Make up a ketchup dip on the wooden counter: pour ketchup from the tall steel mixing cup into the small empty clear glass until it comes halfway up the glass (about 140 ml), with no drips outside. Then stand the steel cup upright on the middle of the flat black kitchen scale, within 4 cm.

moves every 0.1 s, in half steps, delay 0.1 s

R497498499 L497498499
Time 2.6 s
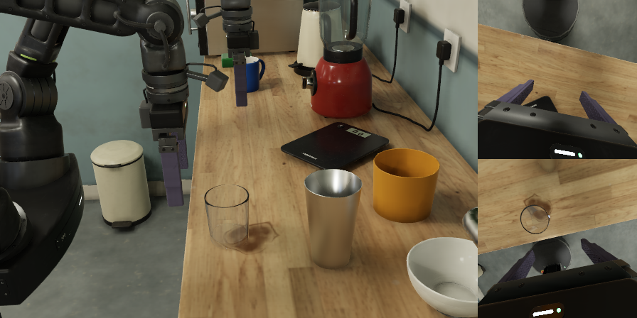C527 R470609446500600500502500400110e387524435 L497609545500600500498500600110e413533549

L505498488500494496500
L515498469499486489500
L524498447493478483500
L534498428488470477500
L541500410481462476500
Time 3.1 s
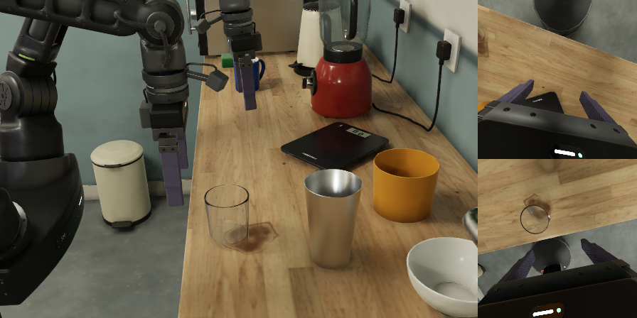C527 R470609445500600500502500400110e387524435 L503609534512599497482506598110e411532546

L545502397470458477500
L546504394461458482500
L543506393455460488500
L541508397451462497500
L537510399447466503500
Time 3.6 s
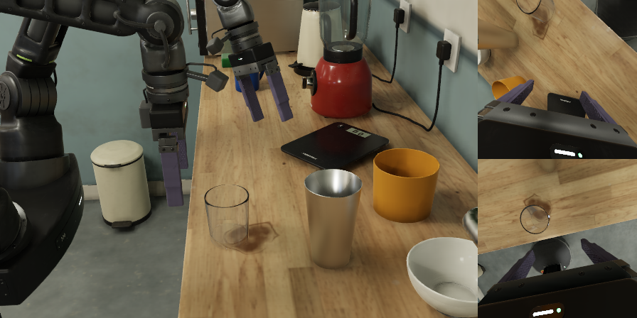C527 R470609445500600500502500400110e387524435 L514611509529592474452537580110e412533543

L535510404448468509500
L531510409448470516500
L527512413448472521500
L525512419448474525500
L522512425451478531500
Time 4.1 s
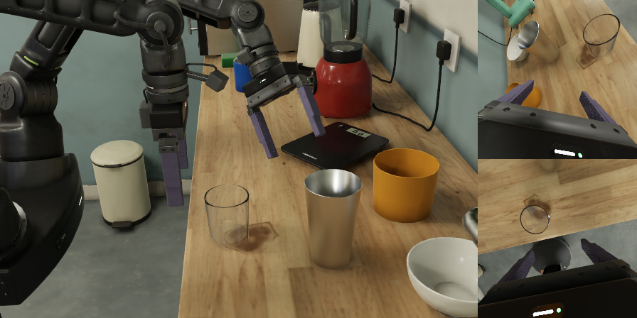C527 R470609445500600500502500400110e387524435 L524615481529574440424556533110e425542541

L520512431452480534500
L515512435453482536500
L512512442454482540500
L510512451458484540500
L507510458462488540500
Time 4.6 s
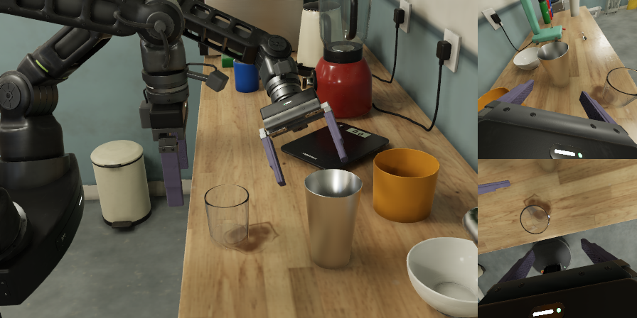C527 R470609445500600500502500400110e387524435 L529619464518553417405531499110e438556541

L506508468467490536500
L503508476471492531500
L499504485476496524500
L497504490484496517500
L499500494489498510500
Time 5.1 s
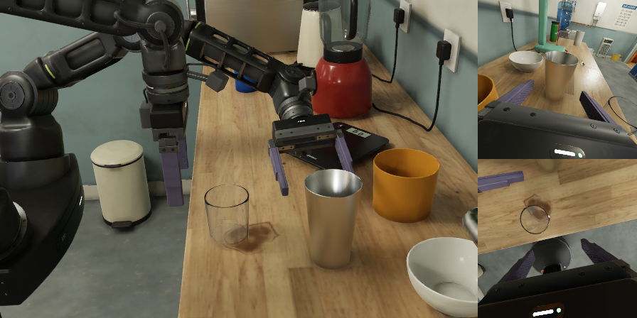C527 R470609445500600500502500400110e387524435 L530621458512536407401502488110e445567541

L498500496496500505500
L498498501
hold
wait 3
L496496500
hold
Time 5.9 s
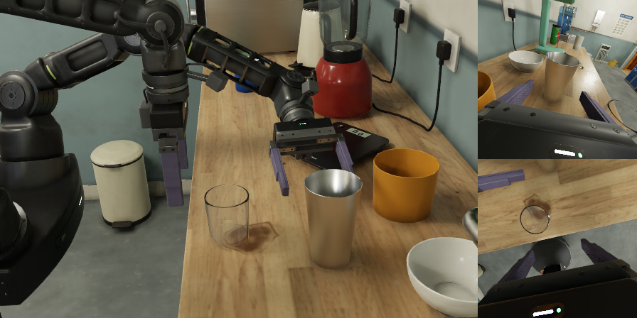C527 R470609445500600500502500400110e387524435 L530621457511534407401500488110e445568541

hold
hold
L499504485e502506483
L501512463
L502518444
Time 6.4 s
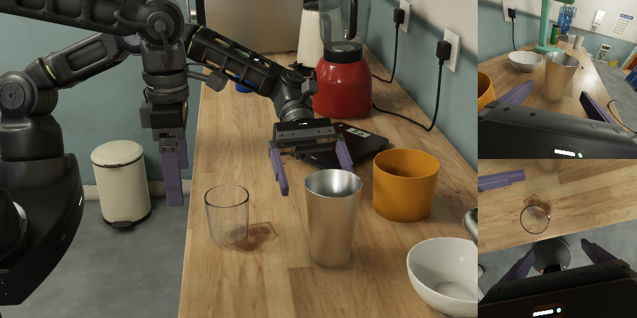C527 R470609445500600500502500400110e387524435 L530621456511534407401500488110e445569540

L503522437
L506520438
L504518444
L503516451
L504514460
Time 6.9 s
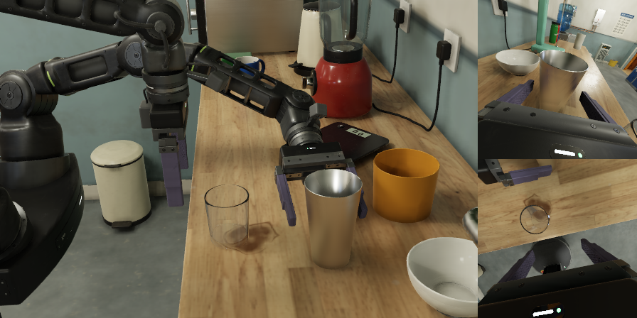C527 R470609445500600500502500400110e387524435 L532627440510534407401500489110e448578530

L503510471
L500506479
hold
L497500499
hold
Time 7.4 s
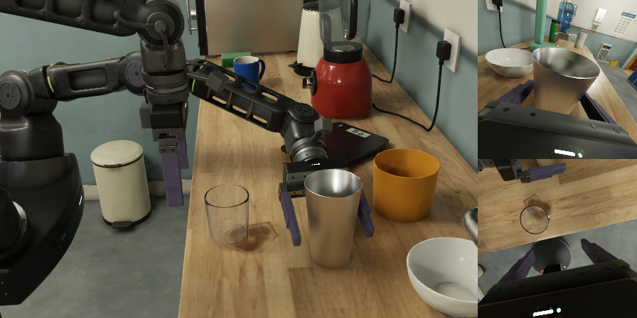C527 R470609445500600500502500400110e387524435 L533630432511534407401500488110e448585525

L498498501500498500460
L498498501500500500460
L496496502500500500460
hold
L498498501499500498460
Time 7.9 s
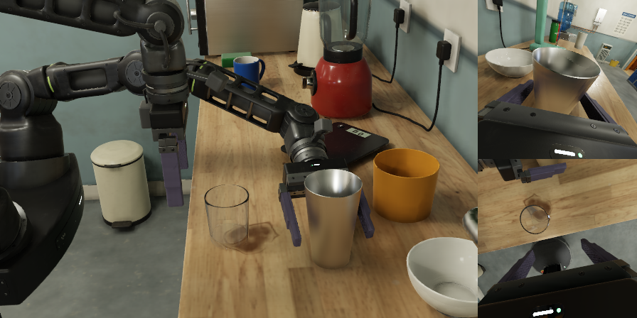C527 R470609445500600500502500400110e387524435 L533630432511534407401500488109e448584525

L498500501500500500460
L496498502500500500460
L496496502500500500460
L496496502500500500490
L498496501499500498490
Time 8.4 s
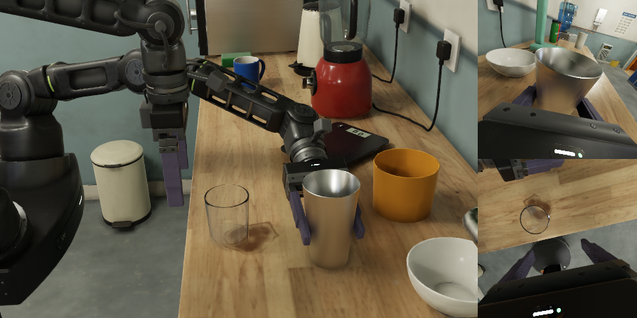C527 R470609445500600500502500400110e387524435 L533630432511534407401500488078e448584525

L498496501499500498490
L498496501500500500500
hold
L496496502
hold
hold
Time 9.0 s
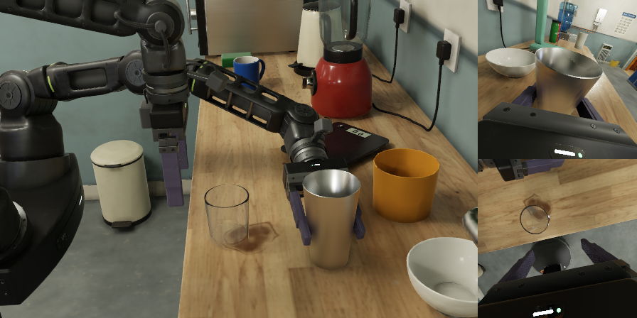C527 R470609445500600500502500400110e387524435 L533630432511534407401500488078e448584525

hold
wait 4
L497478504
L497460506500502500500
L492442515500506500500
L489434526501508497500
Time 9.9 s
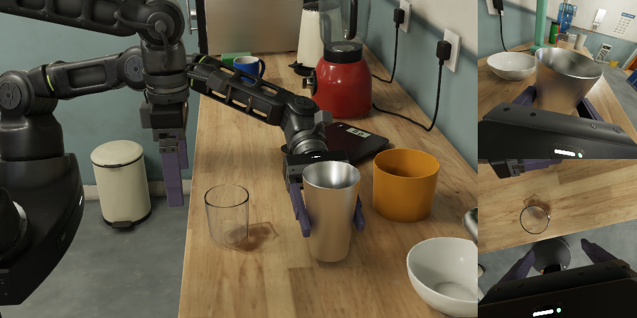C527 R470609445500600500502500400110e387524435 L532623433509534407401500490078e448581526

L481438546502514492500
L475450561506520486500
L477470564507520476500
L480486556509518470500
L482496548509514466500
